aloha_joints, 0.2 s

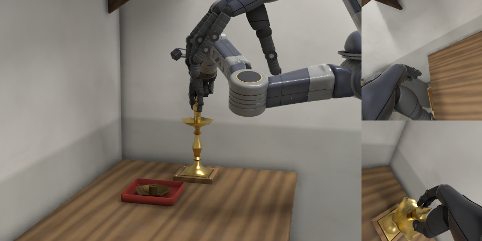R joints -4 86 69 82 -87 -74 7, 458 -554 230, 0 0 -100, 13 -99 0, 31, tips 15 25 124, 24 71 126, 6 71 126, -9 40 60, -21 40 54. L joints 50 100 -32 78 68 -115 18, 500 330 445, 0 0 -100, -100 0 0, 96, tips 15 12 123, 21 -106 124, 4 -106 125, -13 -107 122, -28 -104 102. Torso joints 590. Base. Camera 637 1105 528, -7 -98 -20, -100 7 1
[0.868, 1.746, -0.550, 1.355, 1.183, -2.009, 0.315, 1.00, 0.015, 0.012, 0.123, 0.021, -0.106, 0.124, 0.004, -0.106, 0.125, -0.013, -0.107, 0.122, -0.028, -0.104, 0.102, -0.078, 1.501, 1.204, 1.437, -1.520, -1.284, 0.114, 0.32, 0.015, 0.025, 0.124, 0.024, 0.071, 0.126, 0.006, 0.071, 0.126, -0.009, 0.040, 0.060, -0.021, 0.040, 0.054, 0.590, 0.000, 0.000, 0.000]

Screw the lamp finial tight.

[0.867, 1.744, -0.552, 1.357, 1.182, -2.007, 0.316, 1.00, 0.015, 0.012, 0.123, 0.021, -0.106, 0.124, 0.004, -0.106, 0.125, -0.013, -0.107, 0.122, -0.028, -0.104, 0.102, -0.016, 1.493, 1.212, 1.533, -1.192, -1.343, -0.454, 0.34, 0.015, 0.024, 0.125, 0.024, 0.071, 0.126, 0.006, 0.071, 0.126, -0.009, 0.040, 0.060, -0.021, 0.040, 0.054, 0.591, 0.000, 0.000, 0.000]
